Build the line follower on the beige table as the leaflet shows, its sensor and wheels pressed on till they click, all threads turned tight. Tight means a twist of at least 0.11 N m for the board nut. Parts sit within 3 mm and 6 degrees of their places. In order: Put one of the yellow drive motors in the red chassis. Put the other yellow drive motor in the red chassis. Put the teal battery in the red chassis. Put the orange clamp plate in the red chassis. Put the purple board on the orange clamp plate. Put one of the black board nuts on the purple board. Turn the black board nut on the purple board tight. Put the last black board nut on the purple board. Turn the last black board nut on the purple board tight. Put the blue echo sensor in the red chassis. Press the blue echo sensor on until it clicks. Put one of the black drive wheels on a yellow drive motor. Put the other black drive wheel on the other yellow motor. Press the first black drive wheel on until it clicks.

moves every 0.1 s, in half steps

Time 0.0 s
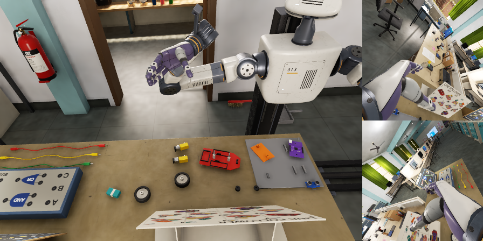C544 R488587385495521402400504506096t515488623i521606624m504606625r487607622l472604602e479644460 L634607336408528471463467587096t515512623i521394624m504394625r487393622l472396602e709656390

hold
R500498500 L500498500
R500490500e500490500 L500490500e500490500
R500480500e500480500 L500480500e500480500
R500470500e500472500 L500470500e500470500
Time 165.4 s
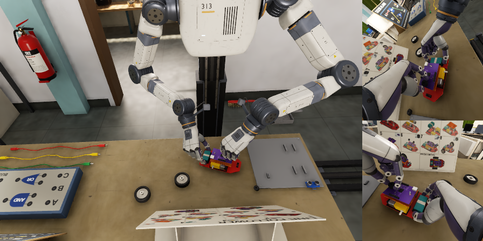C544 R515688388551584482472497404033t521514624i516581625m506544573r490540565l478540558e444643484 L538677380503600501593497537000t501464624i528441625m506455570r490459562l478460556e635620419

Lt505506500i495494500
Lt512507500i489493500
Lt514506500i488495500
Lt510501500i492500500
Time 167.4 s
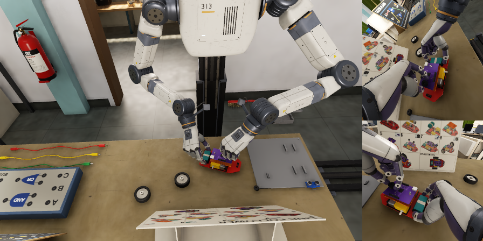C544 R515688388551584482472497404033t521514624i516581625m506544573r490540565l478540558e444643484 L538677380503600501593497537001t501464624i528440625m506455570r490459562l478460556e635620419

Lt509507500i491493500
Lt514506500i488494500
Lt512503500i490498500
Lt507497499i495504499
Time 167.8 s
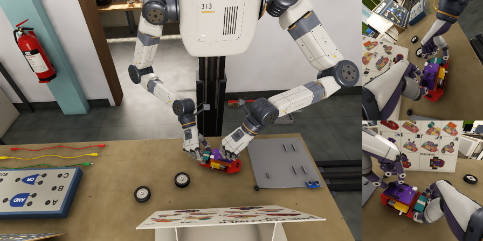C544 R515688388551584482472497404033t521514624i516581625m506544573r490540565l478540558e444643484 L538677380503600501593497537010t515470624i516434625m506455570r490459562l478460556e634620419

Lt503491498i500510498
Lt501487498i502513498
Lt498489498
Li501510498
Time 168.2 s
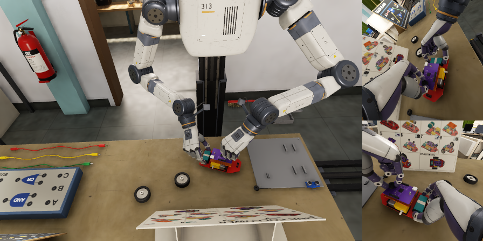C544 R515688388551584482472497404033t521514624i516581625m506544573r490540565l478540558e444643484 L538677380503600501593497537005t516467624i516439626m506455570r490459562l478460556e635620419

Lt497490497i502510497
Lt497489497i503511496
Lt496488497i504511496
Lt497487497i504511496
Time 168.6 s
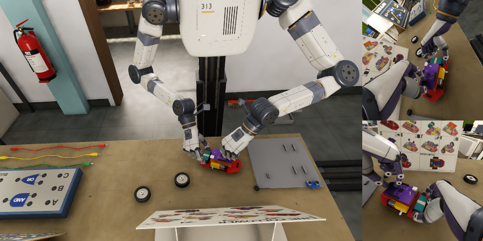C544 R515688388551584482472497404033t521514624i516581625m506544573r490540565l478540558e444643483 L538677380503600501593497537004t511466624i519440625m506455570r490459562l478460556e635620419

Lt498486497i503511497
Li502511497
Lt501487498i501511498
Lt496498500i503501500
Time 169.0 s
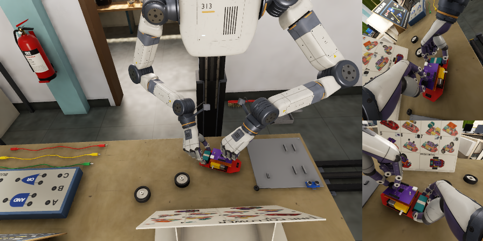C544 R515688388551584482471497404033t521514624i516581625m506544573r490540565l478540558e444643483 L538677380503600501593497537000t506463624i525444625m506455570r490459562l478460556e635620419

Lt495500500i505498500
Lt495501500i504496500
Lt500504500i500495500
Lt507507500i494493500
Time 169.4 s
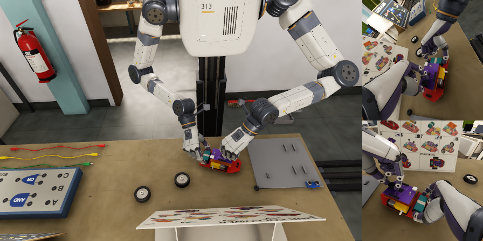C544 R515688388551584482472497404033t521514624i516581625m506544573r490540565l478540558e444643484 L538677380503600501593497537003t502465624i528439625m506455570r490459562l478460556e634620419

Lt513507500i488494500
Lt513505499i488495500
Lt509499499i493501500
Lt504493498i498508499
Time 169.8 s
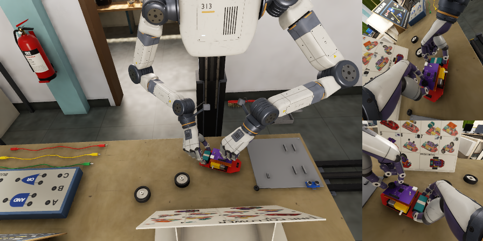C544 R515688388551584482472497404033t521514624i516581625m506544573r490540565l478540558e444643484 L538677380503600501593497537010t516470624i515435625m506455570r490459562l478460556e634620419

Lt501488498i501513498
Lt498489498i502512498
hold
Lt497490498i502510497
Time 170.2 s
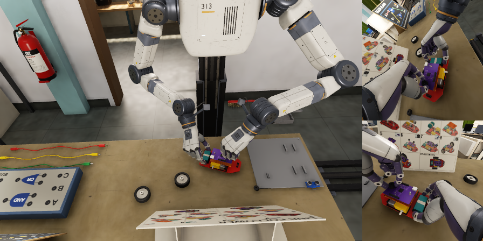C544 R515688388551584482472497404033t521514624i516581625m506544573r490540565l478540558e444643483 L538677380503600501593497537005t515467624i516439626m506455570r490459562l478460556e634620419

Lt497489497i502510496
Lt497488497i504511496
Lt497487497
Lt497487497i504512497
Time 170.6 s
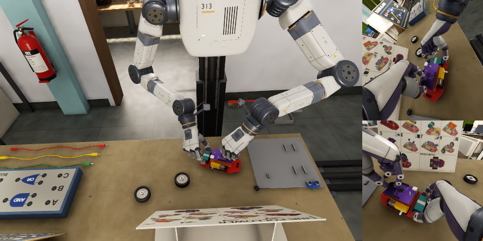C544 R515688388551584482472497404033t521514624i516581625m506544573r490540565l478540558e444643483 L538677380503600501593497537003t510465624i521440625m506455570r490459562l478460556e635620419

Lt498486497
Li501512497
Lt497497500i503502500
Lt496499500i504499500
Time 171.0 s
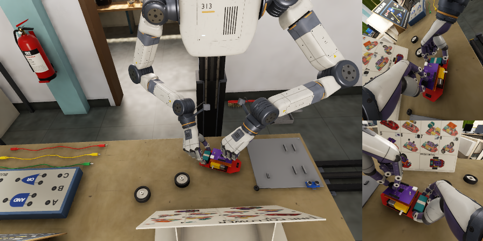C544 R515688388551584482471497404033t521514624i516581625m506544573r490540565l478540558e444643483 L538677380503600501593497537000t505463624i526443626m506455570r490459562l478460556e635620419

Lt495501500i505497500
Lt498502500i502496500
Lt504506500i496494500
Lt510507500i489493500
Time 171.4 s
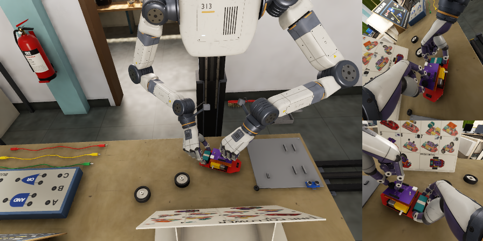C544 R515688388551584482472497404033t521514624i516581625m506544573r490540565l478540558e444643484 L538677380503600501593497537005t504467624i526438625m506455570r490459562l478460556e634620419

Lt513506500i487494500
Lt510502499i491499500
Lt506495499i497505499
Lt502489498i500511498
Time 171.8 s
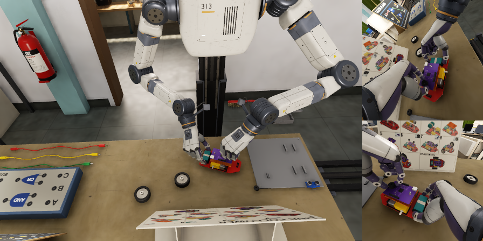C544 R515688388551584482472497404033t521514624i516581625m506544573r490540565l478540558e444643484 L538677380503600501593497537007t516468624i516437625m506455570r490459562l478460556e634620419

Lt501487497i502513497
Lt498490498
Lt498490497
Lt497490497i502510497
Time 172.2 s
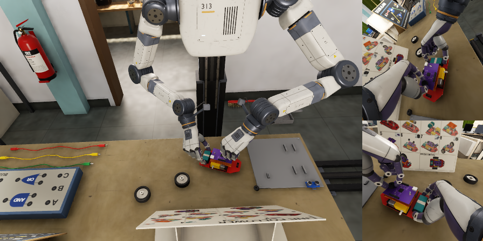C544 R515688388551584482472497404033t521514624i516581625m506544573r490540565l478540558e444643484 L538677380503600501593497537004t515466624i516439625m506455570r490459562l478460556e635620419

Lt497489497i503511497
Lt497488497i504511497
Lt497487498i504512497
Lt498486498i503512497
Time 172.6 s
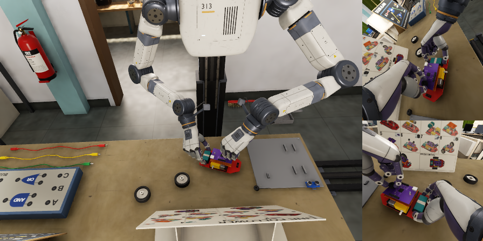C544 R515688388551584482471497404033t521514624i516581625m506544573r490540565l478540558e444643483 L538677380503600501593497537002t509465625i521441625m506455570r490459562l478460556e635620419

Li502512497
Lt501487497
Lt496498499i503500500
Lt495501499i505497500
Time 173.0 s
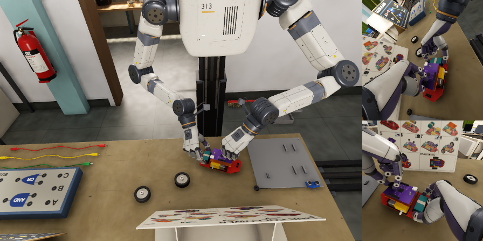C544 R515688388551584482471497404033t521514624i516581625m506544573r490540565l478540558e444643483 L538677380503600501593497537000t504463624i526443626m506455570r490459562l478460556e635620419

Lt496502500i504496500
Lt501505500i499494500
Lt508507500i492493500
Lt513506500i487494500
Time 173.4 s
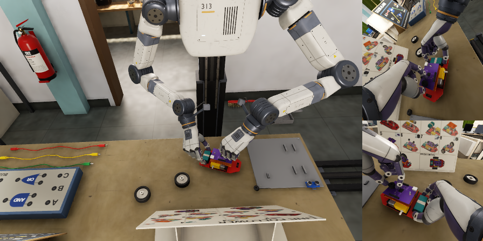C544 R515688388551584482472497404033t521514624i516581625m506544573r490540565l478540558e444643484 L538677380503600501593497537008t507468624i523436626m506455570r490459562l478460556e634620419

Lt512503500i489497500
Lt507498499i494503499
Lt503492498i499509498
Lt501488498i501513498
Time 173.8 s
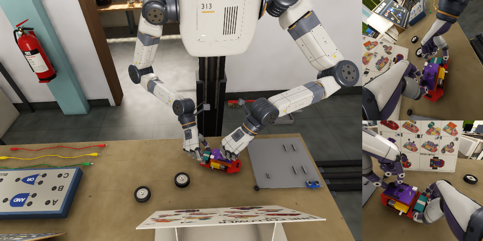C544 R515688388551584482472497404033t521514624i516581625m506544573r490540565l478540558e444643484 L538677380503600501593497537006t516467623i515438625m506455570r490459562l478460556e634620419

Lt499489498i502511498
Lt498490498
Lt498490497i503510497
Lt497489497
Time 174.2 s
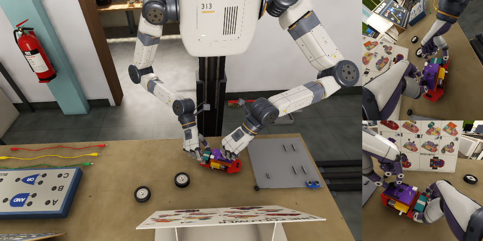C544 R515688388551584482472497404033t521514624i516581625m506544573r490540565l478540558e444643484 L538677380503600501593497537004t514466624i517439626m506455570r490459562l478460556e635620419

Lt497488497i504511497
Lt497487497
Lt498487497i504512496
Lt499486498i502512497
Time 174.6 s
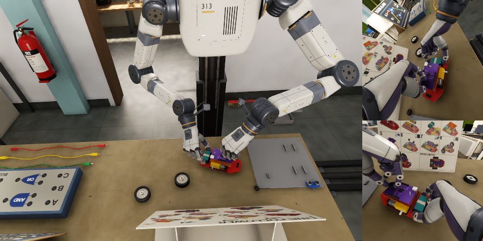C544 R515688388551584482471497404033t521514624i516581625m506544573r490540565l478540558e444643483 L538677380503600501593497537001t508464624i523441625m506455570r490459562l478460556e635620419

hold
Lt497497500i503501500
Lt495500499i504498500
Lt495501499i505497500
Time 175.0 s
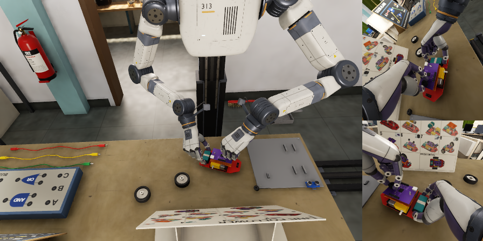C544 R515688388551584482471497404033t521514624i516581625m506544573r490540565l478540558e444643483 L538677380503600501593497537000t503463624i527442625m506455570r490459562l478460556e635620419

Lt499503500i501496500
Lt505506500i495494500
Lt512507500i489493500
Lt514505500i488495500
